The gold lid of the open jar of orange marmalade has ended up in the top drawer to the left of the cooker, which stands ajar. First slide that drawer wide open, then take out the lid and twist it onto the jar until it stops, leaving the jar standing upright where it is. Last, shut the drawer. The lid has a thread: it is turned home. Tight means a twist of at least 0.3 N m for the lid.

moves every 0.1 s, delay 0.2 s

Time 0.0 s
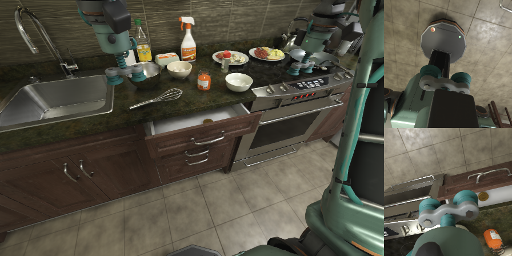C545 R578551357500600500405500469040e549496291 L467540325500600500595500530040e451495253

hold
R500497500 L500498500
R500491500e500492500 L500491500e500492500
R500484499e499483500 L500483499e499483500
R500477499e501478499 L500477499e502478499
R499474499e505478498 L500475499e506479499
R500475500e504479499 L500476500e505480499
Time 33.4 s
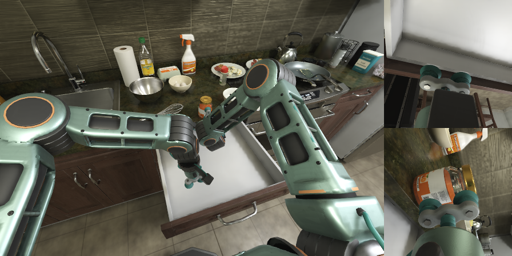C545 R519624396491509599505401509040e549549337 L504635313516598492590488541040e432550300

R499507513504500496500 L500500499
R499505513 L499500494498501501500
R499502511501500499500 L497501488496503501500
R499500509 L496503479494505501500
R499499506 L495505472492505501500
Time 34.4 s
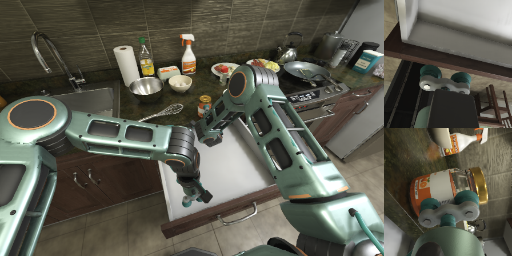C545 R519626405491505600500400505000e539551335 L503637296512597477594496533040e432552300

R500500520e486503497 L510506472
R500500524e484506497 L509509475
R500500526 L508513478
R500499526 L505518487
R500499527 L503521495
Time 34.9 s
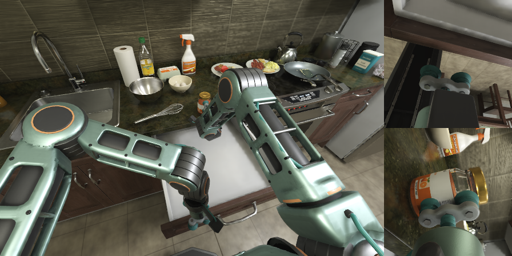C545 R518627414491505600500400505000e532551334 L508641281511596476594497533040e437556302

R500499527 L501522500
R499499526 L500521502
R499499524502500500500 L499518502
R500499521e497515502 L499515502
R500499515 L500508501
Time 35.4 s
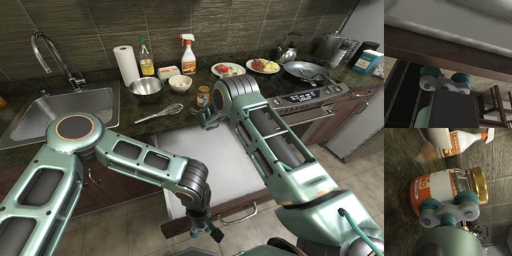C545 R518627429491505599500400505000e529556334 L509652279511596476594497533040e441564303

R500499509501500500530
R501499504
hold
L500500500
hold
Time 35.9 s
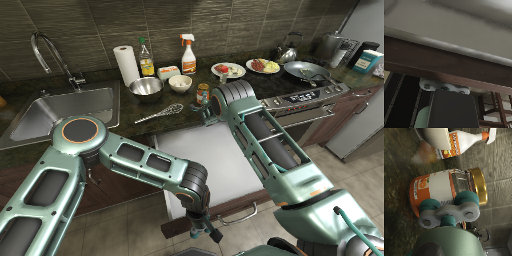C545 R518626435491505599499400505040e528561335 L509655279511596476594497533040e441566304

hold
hold
hold
R501499495 L498500505500501501500
R501498488 L496500511501502502500
R502495478 L493500519504502503500e502495499
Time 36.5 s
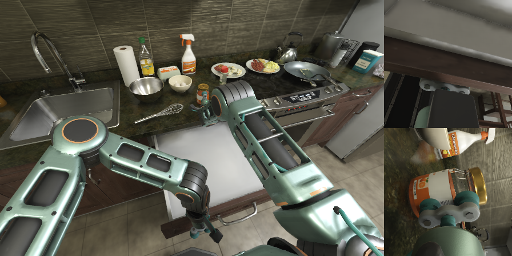C545 R518627435491504600500400504040e528561335 L509655279511596476594497533040e441566304

R503491470 L490500527507502504500e501492499
R503484468 L487501539512501505500
R502479470 L484503549516500506500
R502477473500501500500 L482504556519500506500
R502477475e507472491 L482504557520500506500
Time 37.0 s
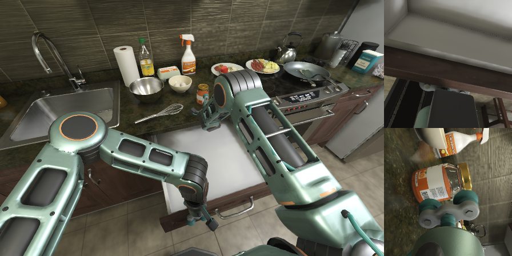C545 R519622423491504600500400504040e529551333 L505656291505599486596500529040e442562304

R501482481 L482503557521500506500
R500488488 L482503556521500506500e507497499
R500495495 L482503556520500506500e504506501
L482503556520500506500e501515503
L482503557520500506500e500517503
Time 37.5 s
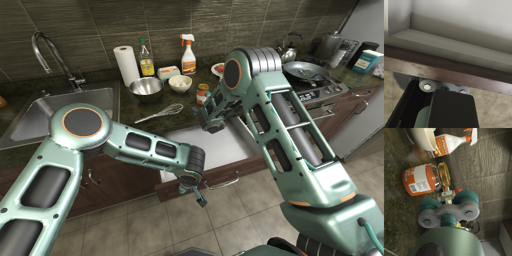C545 R520612411492504600500400504040e533538329 L496658321493597523596500529040e447557302

L482503556520500506500e499520503
L483503555521500506500e497525503
L483503555521500506500e494531503
L483503555520499506500e497531502
L482504555520499506500e498531501
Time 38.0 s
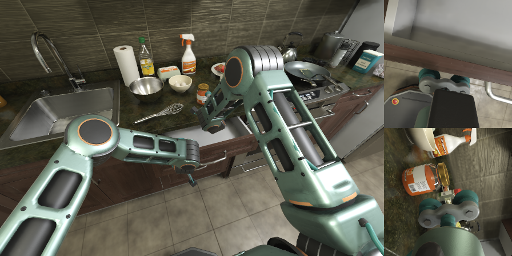C545 R520611410492504600500400504040e533537329 L487659351483580557596500529040e446567304

L483503555520500506500e496532500
L483504554520500506500e498534498
L484504550518500505500e501531497
L486503544514501504500e504527496
L490501534509501503500e504521496
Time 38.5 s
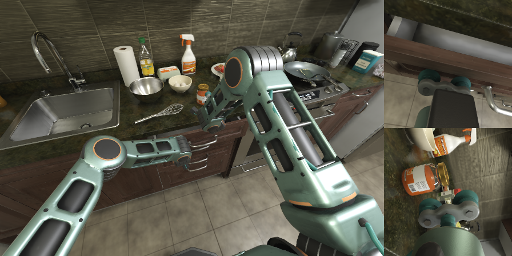C545 R520611410492504600500400504040e533538329 L477661381474552582595500530040e445585304

L493500525504501501500e505515497
L496500517e505509498
L499500511
L499499508
hold
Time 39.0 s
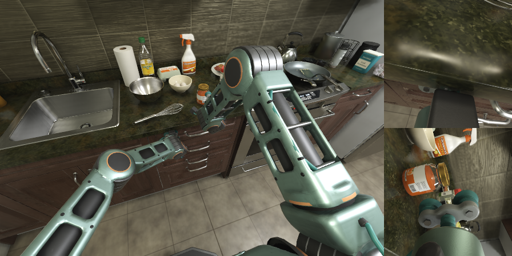C545 R520611410492504600500400504040e533538329 L472662397472538588595500530040e448595302

R500502503 L499500506
hold
hold
hold
R500502503
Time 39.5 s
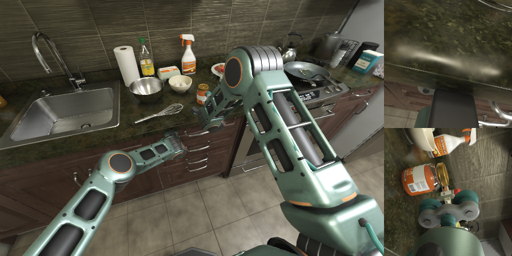C545 R520611410492504600500400504040e533538329 L472662398472535589595500530040e448596302

R500503503
hold
hold
R500501502
hold
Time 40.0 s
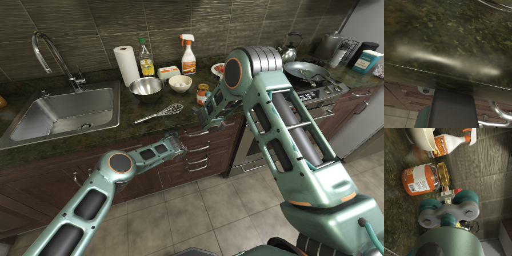C545 R520611411492504600500400504040e533538329 L472662398472535589595500530040e448596302

L500500504
L502499498
L505497489
L509494475
L512492465
L512491462
L511492467
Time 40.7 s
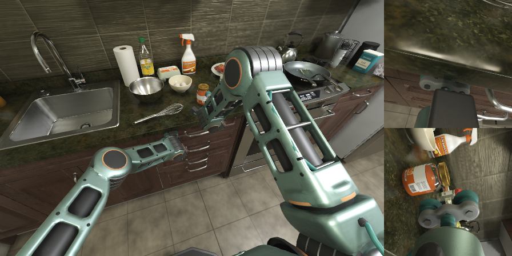C545 R520612410492504600500400504040e533538328 L473661392473537589596500530040e445592302

L509495477
L506498487
L503499494
hold
L500500499
